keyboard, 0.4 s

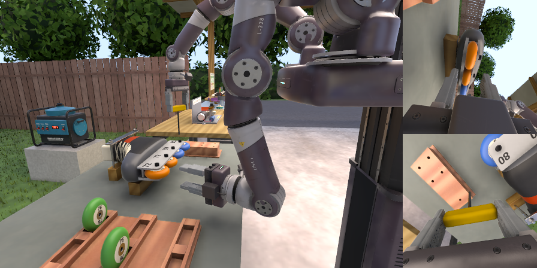R -105 127 954, -1 100 -1, -65 -1 -76, 84. L -47 263 553, -85 0 52, 0 -100 0, 42. Base. Camera 353, -1 25 97, 100 2 0

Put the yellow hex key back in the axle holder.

R> a4 f44 w35 q23 x10
